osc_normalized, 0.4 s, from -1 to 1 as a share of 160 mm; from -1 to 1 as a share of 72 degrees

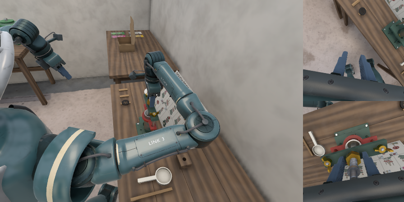R 429 -324 286, 0 2 -100, 93 38 1, 42. L 404 63 377, 31 -15 -94, -44 -90 0, 30. Base. Camera -79 -402 749, 74 11 -67, 19 -98 5

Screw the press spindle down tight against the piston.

[0.000, 0.000, 0.000, 0.000, 0.000, 0.004, 1.00, 0.000, 0.000, 0.000, 0.000, 0.000, 0.000, 0.46, 0.000, 0.000, 0.000]
